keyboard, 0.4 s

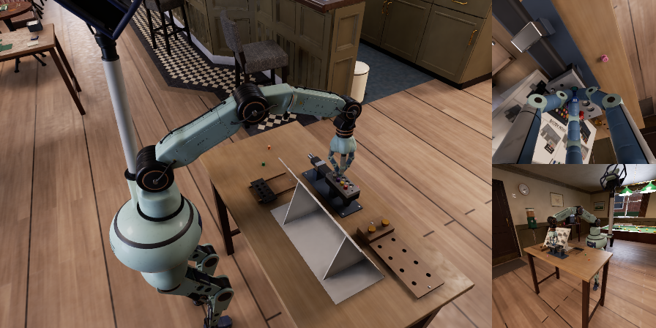R 296 871 896, -1 99 -17, 80 -10 -59, 8, tips 0 -11 146, 12 6 146, -11 6 146. Base. Camera 1003, -5 67 74, 100 8 0

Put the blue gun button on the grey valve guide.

> f2 s4 x8
